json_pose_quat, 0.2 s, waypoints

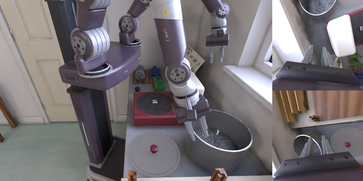R 463 -263 245, 40 -5 -92, -86 -37 -35, 30. L 525 178 334, 15 -18 -97, -97 16 -18, 30. Base. Camera 398 -649 628, -29 79 -53, 94 34 -2
{"right": {"position": [0.463, -0.263, 0.245], "rotation": [0.095, -0.808, 0.552, -0.183], "gripper": 0.030}, "left": {"position": [0.525, 0.178, 0.334], "rotation": [0.002, -0.636, 0.763, -0.117], "gripper": 0.030}, "base": [0.000, 0.000, 0.000]}

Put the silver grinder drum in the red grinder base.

{"right": {"position": [0.474, -0.271, 0.237], "rotation": [0.075, -0.723, 0.668, -0.159]}, "left": {"position": [0.533, 0.154, 0.314], "rotation": [0.002, -0.558, 0.824, -0.100]}}
